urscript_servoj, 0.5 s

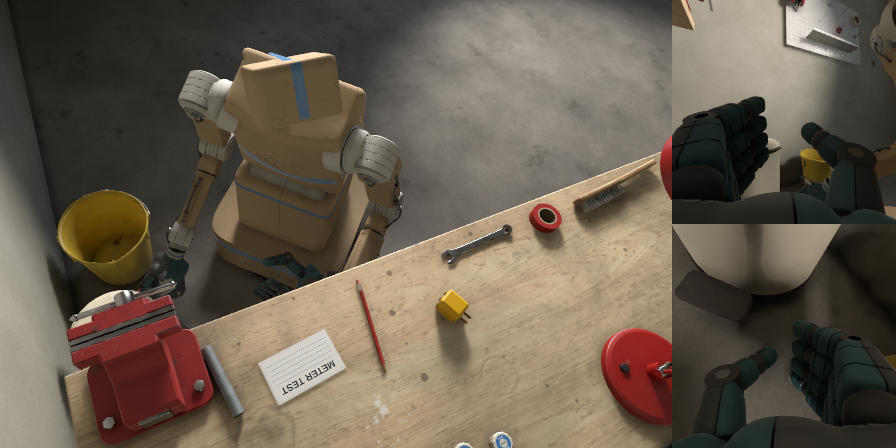R joints 4 7 87 -9 -28 94, 470 -320 44, 60 -13 -79, 8 -97 21, 20, tips 0 -24 180, 43 22 184, 14 22 184, -14 22 184, -43 23 184. L joints 2 11 103 132 -75 -21, 417 75 457, 31 -84 45, -94 -34 0, 50, tips 0 39 180, 43 -36 184, 14 -36 184, -14 -36 184, -43 -36 184. Torso joints 28. Camera 916 290 1707, -51 -7 -86, -34 93 13
servoj([0.0688, 0.1298, 1.5120, -0.1616, -0.4942, 1.6453]) # right
rq_move(222) # right
set_thumb([0.000, -0.024, 0.180]) # right
set_index([0.043, 0.022, 0.184]) # right
set_middle([0.014, 0.022, 0.184]) # right
set_ring([-0.014, 0.022, 0.184]) # right
set_little([-0.043, 0.023, 0.184]) # right
servoj([0.0349, 0.1945, 1.8052, 2.2974, -1.3076, -0.3693]) # left
rq_move(173) # left
set_thumb([0.000, 0.039, 0.180]) # left
set_index([0.043, -0.036, 0.184]) # left
set_middle([0.014, -0.036, 0.184]) # left
set_ring([-0.014, -0.036, 0.184]) # left
set_little([-0.043, -0.036, 0.184]) # left
set_torso([0.028])

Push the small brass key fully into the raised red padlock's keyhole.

servoj([0.0288, 0.1642, 1.5458, 0.3676, -0.5284, 0.9418]) # right
rq_move(223) # right
set_index([0.043, 0.021, 0.183]) # right
set_middle([0.014, 0.021, 0.183]) # right
set_ring([-0.014, 0.021, 0.183]) # right
set_little([-0.043, 0.021, 0.183]) # right
servoj([0.0349, 0.1947, 1.8064, 2.2971, -1.3064, -0.3685]) # left
rq_move(174) # left
set_thumb([0.000, 0.039, 0.181]) # left
set_index([0.043, -0.037, 0.184]) # left
set_middle([0.014, -0.037, 0.184]) # left
set_ring([-0.014, -0.037, 0.184]) # left
set_little([-0.043, -0.037, 0.184]) # left
